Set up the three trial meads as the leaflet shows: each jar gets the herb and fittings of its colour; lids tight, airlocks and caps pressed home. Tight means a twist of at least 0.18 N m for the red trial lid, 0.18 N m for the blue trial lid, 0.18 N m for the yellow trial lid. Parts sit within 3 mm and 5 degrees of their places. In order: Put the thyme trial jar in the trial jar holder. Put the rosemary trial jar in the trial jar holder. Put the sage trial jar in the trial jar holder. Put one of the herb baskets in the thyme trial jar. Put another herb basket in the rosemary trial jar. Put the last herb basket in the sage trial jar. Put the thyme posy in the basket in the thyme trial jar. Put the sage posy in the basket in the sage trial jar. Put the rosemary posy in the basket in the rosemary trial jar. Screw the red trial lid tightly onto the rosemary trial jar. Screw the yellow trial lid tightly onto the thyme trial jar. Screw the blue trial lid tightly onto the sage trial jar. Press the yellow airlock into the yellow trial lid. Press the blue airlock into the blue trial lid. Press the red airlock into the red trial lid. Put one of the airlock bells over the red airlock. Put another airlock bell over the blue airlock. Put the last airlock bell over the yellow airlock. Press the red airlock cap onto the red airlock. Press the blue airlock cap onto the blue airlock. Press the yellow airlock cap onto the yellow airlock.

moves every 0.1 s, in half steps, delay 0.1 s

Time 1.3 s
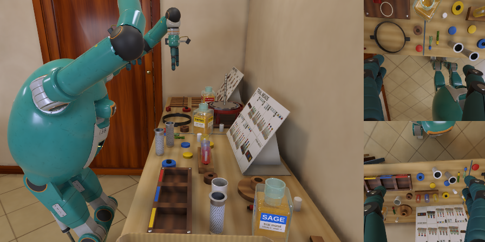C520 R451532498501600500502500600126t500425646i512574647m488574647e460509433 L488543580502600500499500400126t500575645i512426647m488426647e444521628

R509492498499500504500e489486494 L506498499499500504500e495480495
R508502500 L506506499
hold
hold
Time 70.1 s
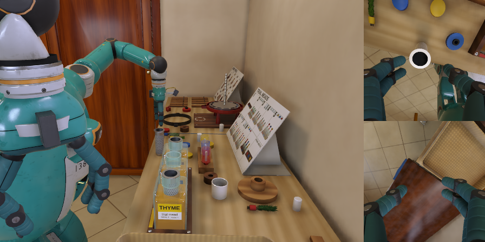C520 R463555315501600500578500562057t500462645i512537646m488537647e396520288 L474595514500600500520500402062t500540645i512461646m488461646e416524559

L493546513
L494554509
L498548502
L500538500
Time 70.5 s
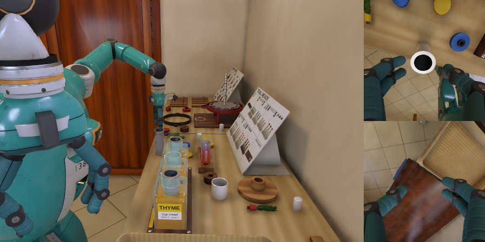C520 R463555315501600500578500562057t500462645i512537646m488537647e396520288 L473602516500600500521500402062t500540645i512461646m488461646e416524559

L500528500
L500518500500500500500
L500512500
hold
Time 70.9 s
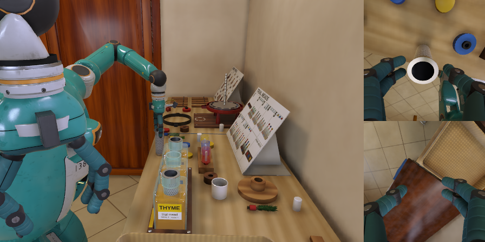C520 R463555315501600500578500562057t500462645i512537646m488537647e396520288 L473609516500600500520500402062t500540645i512461646m488461646e418526559

hold
L500500500
hold
Lt500496500i500504500m500504500
Lt500488500i500512500m500512500
Lt500488500
Lt500488500i500512500m500512500
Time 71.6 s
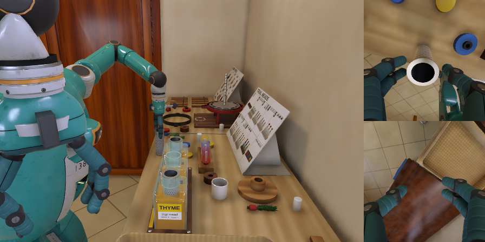C520 R463555315501600500578500562057t500462645i512537646m488537647e396520288 L473610516500600500520500402050t500534645i512467646m488467647e418527559

Lt500488500i500511500m500512500
Lt500493498i500505499m500506499
Lt500482494i500513496m500514496
Lt500472487i500521492m500522492
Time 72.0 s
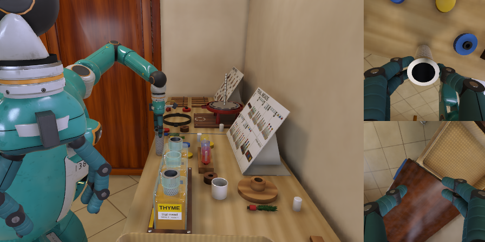C520 R463555315501600500578500562057t500462645i512537646m488537647e396520288 L473610516500600500520500402033t500525645i512476646m488475647e418526559

L500496500t500470486i500524491m500525490
L500472500t500470486i500525491m500526490
L500442500
L501414496
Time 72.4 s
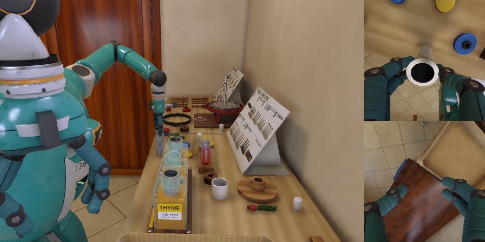C520 R463555315501600500578500562057t500462645i512537646m488537647e396520288 L473606516500600500520500402030t500523644i512477646m488476646e416525559

L502398488m500526490
L508400469
L513410447
L516422430e566498485
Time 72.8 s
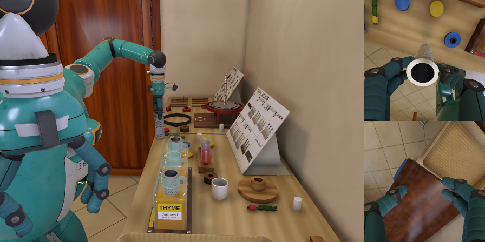C520 R463555315501600500578500562057t500462645i512537646m488537647e396520288 L474587513501600500520499402030t500523644i512477646m488476646e415523559

L519432418e584500478
L522438413e595496466
L521444408
L521446406
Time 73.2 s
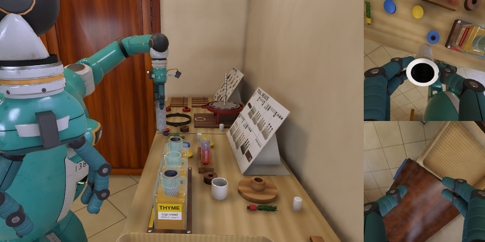C520 R463555315501600500578500562057t500462645i512537646m488537647e397520288 L478571495500600500520500402030t500523644i512477646m488476646e433522554

L521448404
L522450402
L522452400
L522456402e568470416
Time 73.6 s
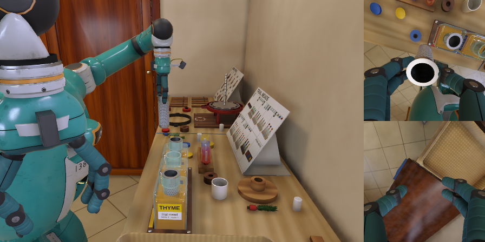C520 R463555315501600500578500562057t500462645i512537646m488537647e397520288 L482560475500600500521500402030t500523644i512477646m488476646e453519541

L522458400500500500500
L522460400
L524464399e540462404
L524470399500500500500e528458404
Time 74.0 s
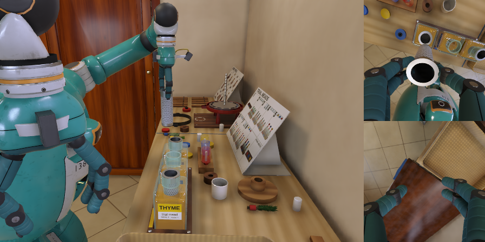C520 R463555315501600500578500562057t500462645i512537646m488537647e396520288 L487550453500600500521500402030t500523644i512477646m488476646e467513521

L522484400e525472405
L517524418e524500429
L514562442e523520456
L508572471e519532486
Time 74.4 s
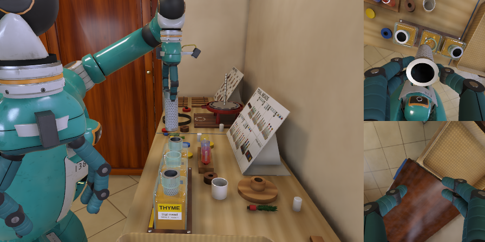C520 R463555315501600500578500562057t500462645i512537646m488537647e396520288 L492548432499600501521501402030t500523644i512477646m488476646e473508501

L502562492e513532507
L500538502e505514507
L500512502e501506504
Le500500502
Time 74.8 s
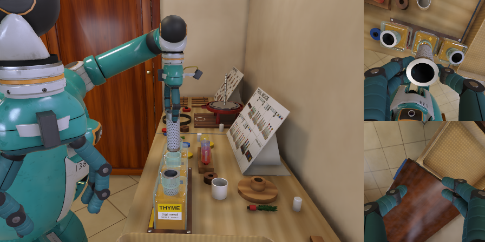C520 R463555315501600500578500562057t500462645i512537646m488537647e396520288 L493561428500600500521500402030t500523644i512477646m488476646e476513499

hold
hold
hold
L500500500502500500500
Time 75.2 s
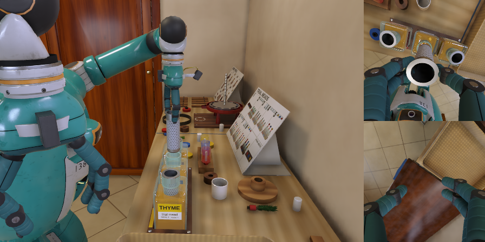C520 R463555315501600500578500562057t500462645i512537646m488537647e396520288 L493561428500600500521500402030t500523644i512477646m488476646e476513500

L500504498
L501508496504500501500
L501510496
L500512498502500502500
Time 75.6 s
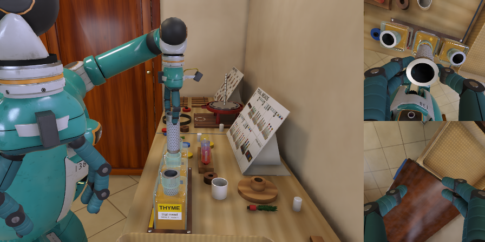C520 R463555315501600500578500562057t500462645i512537646m488537647e396520288 L493563428499600502521502402030t500523644i512477646m488476646e476514498

L500512500
L500512500
L498512500
L500510500
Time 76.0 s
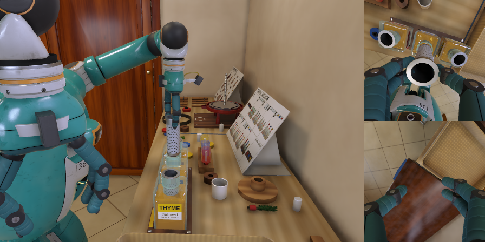C520 R463555315501600500578500562057t500462645i512537646m488537647e396520288 L493566428498600502521503402030t500523644i512477646m488476646e477515498

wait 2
L500500500
hold
L500504500
L500516500
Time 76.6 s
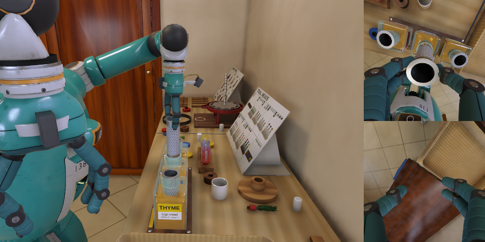C520 R463555315501600500578500562057t500462645i512537646m488537647e396520288 L493566428498600502521503402030t500523644i512477646m488476646e477515498

L498530500
L498548500
L500562500t500471487i500525490m500527489
L500566500
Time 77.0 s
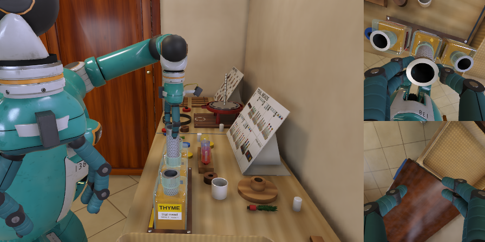C520 R463555315501600500578500562057t500462645i512537646m488537647e396520288 L493575428498600503521503402030t500523644i512477646m488476646e478518499

L500560500
L500546500
L500534500
L500522500
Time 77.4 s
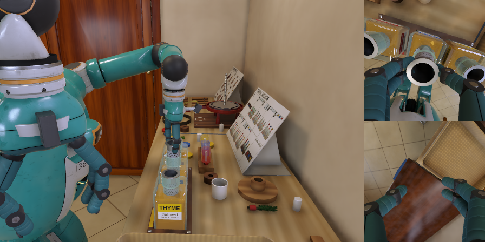C520 R463555315501600500578500562057t500462645i512537646m488537647e396520288 L493586428498600503521503402030t500523644i512477646m488476646e480525499

L500512500
L500504500
hold
hold
Lt500481493i500517495m500518494
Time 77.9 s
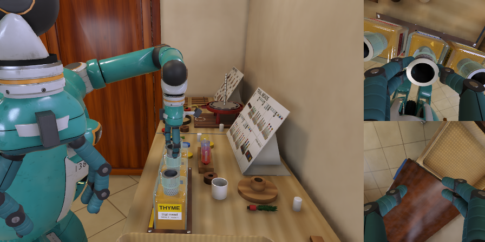C520 R463555315501600500578500562057t500462645i512537646m488537647e396520288 L493589428498600503521503402032t500524645i512476646m488475646e481527499

Lt500495499i500504499m500504499
Lt500501500i500499500m500499500
Lt500502500i500498500m500498500
Lt500503500i500497500m500497500
Lt500505500i500495500m500495500
Lt500512500i500489500m500489500
hold
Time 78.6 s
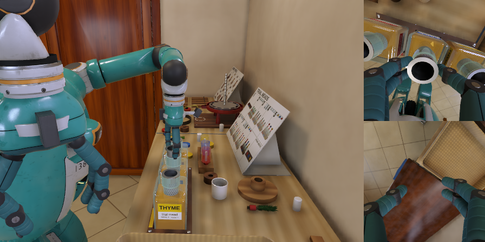C520 R463555315501600500578500562057t500462645i512537646m488537647e396520288 L493589428498600503521503402041t500529645i512472646m488471647e480527499

Lm500494500
hold
L500492500
L500468500
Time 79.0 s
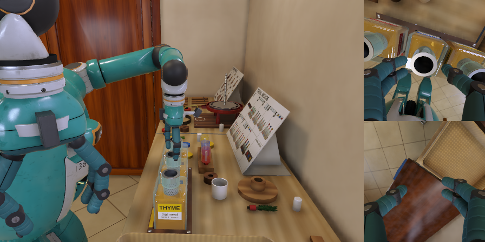C520 R463555315501600500578500562057t500462645i512537646m488537647e396520288 L493589428498600503521503402057t500538645i512464646m488464647e480527499

L500446510500502500500
L506444542502504500500
L512458574502504500500
L516482595502504500500e470490578
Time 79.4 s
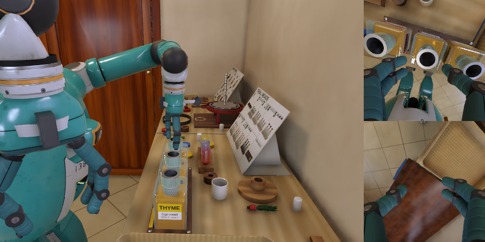C520 R463555315501600500578500562057t500462645i512537646m488537647e396520288 L494579432498600503519503402058t500538645i512464646m488464647e478522502

L518504606502504500500e465500585
L518516606502504500500e461508584
L516520605502504500500
L516522605502504500500
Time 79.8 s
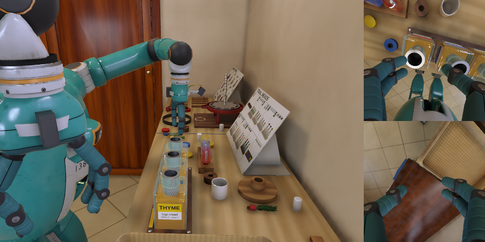C520 R463555315501600500578500562057t500462645i512537646m488537647e396520288 L498579456499600504516504401058t500538645i512464646m488464647e469523525

L518522606502504498500
L518524606502504498500
L518524606502504500500
L518524606502504500500
